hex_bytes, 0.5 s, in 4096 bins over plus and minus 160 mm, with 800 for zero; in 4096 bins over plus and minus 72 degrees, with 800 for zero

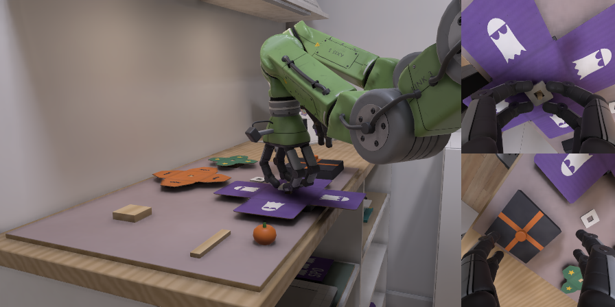R 171 179 1068, 0 100 0, -95 0 -32, 124, tips 19 -70 147, 18 70 146, -18 70 146, -18 -70 146. L 112 229 831, 6 100 3, -51 1 86, 17, tips 19 18 131, 18 -15 131, -18 -14 131, -18 15 131. Base. Camera 1124, 0 18 98, 100 2 0

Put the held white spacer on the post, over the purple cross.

8008008008008008000558008008008008008008008008008008008008198058397E5867801FBA80080080080080080080080A7EF800800800800800800
